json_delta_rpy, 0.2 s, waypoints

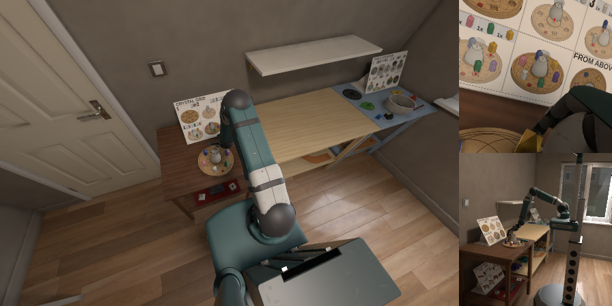R 629 31 820, 12 29 -95, 93 -38 0, 8, tips 16 31 125, 15 65 126, 7 44 67. Base. Head -19 56. Camera 8 150 1661, 53 -18 -83, -32 -95 0

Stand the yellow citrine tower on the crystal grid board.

{"arm": {"position": {"x": -0.2, "y": -1.0, "z": -0.1}, "rotation": {"roll": -0.6, "pitch": -0.3, "yaw": 0.5}, "grip": 0.00, "thumb": {"thumb_x": 0.7, "thumb_y": 5.8, "thumb_z": -1.3}, "index": {"index_x": -0.1, "index_y": -5.6, "index_z": -1.0}, "middle": {"middle_x": -0.1, "middle_y": 0.0, "middle_z": -0.1}}}
